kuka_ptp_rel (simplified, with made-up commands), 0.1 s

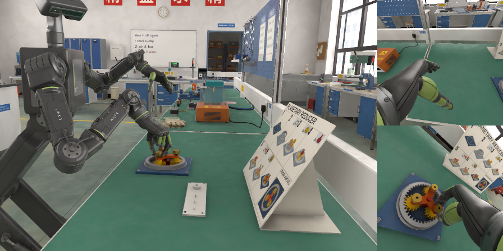R joints 20 33 -30 130 11 -104 55, 422 -200 67, 1 1 -100, 96 -28 1, 15, tips 6 31 123, 25 59 125, 7 62 125, -10 42 56, -22 42 51. L joints 22 69 0 127 74 -73 63, 438 274 253, 12 -53 -84, -98 -22 -1, 96, tips 15 12 123, 21 -106 124, 4 -106 125, -13 -107 122, -28 -104 102. Torso joints 403. Base. Camera 399 -1332 399, 11 97 -20, 99 -11 2

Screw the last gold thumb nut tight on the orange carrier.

R: GRIP(0.3)
